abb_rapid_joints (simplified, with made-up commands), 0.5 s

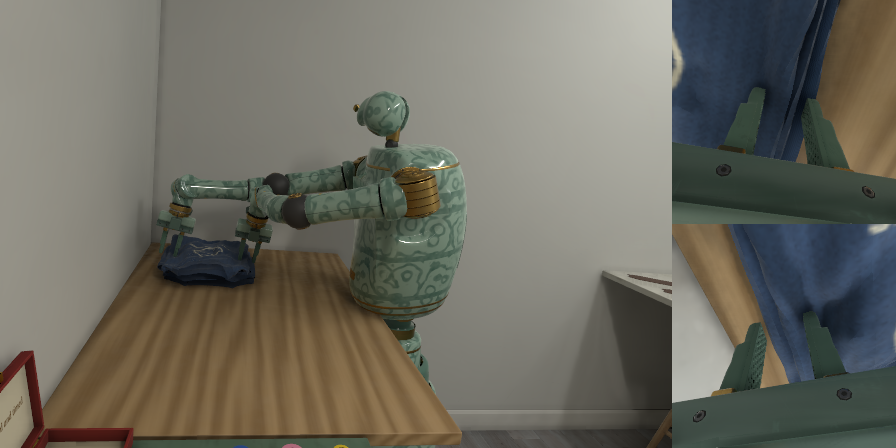R joints 81 11 -49 27 80 -92 -53, 707 -232 858, 19 9 -98, -98 2 -19, 34. L joints 81 -21 -88 58 91 -92 17, 458 -210 858, 14 -18 -97, -99 -2 -14, 34. Torso joints 289. Base. Camera 521 1441 1319, -20 -96 -19, -98 18 11
T_ROB_R: MoveAbsJ [80.8,10.6,-49.4,26.7,79.9,-91.6,-53.0], v10, fine, tool0;
T_ROB_R: g_MoveTo 33.9;
T_ROB_L: MoveAbsJ [80.6,-20.8,-87.6,58.0,91.3,-91.6,17.4], v10, fine, tool0;
T_ROB_L: g_MoveTo 33.8;
Set_torso [289.5];
Set_base [0.0,0.0,0.0];

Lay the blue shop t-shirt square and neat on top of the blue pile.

T_ROB_R: MoveAbsJ [77.9,13.6,-49.2,34.8,80.6,-94.5,-48.4], v80, fine, tool0;
T_ROB_R: g_MoveTo 19.6;
T_ROB_L: MoveAbsJ [80.5,-21.5,-87.0,55.2,91.2,-91.0,15.0], v30, fine, tool0;
T_ROB_L: g_MoveTo 20.3;
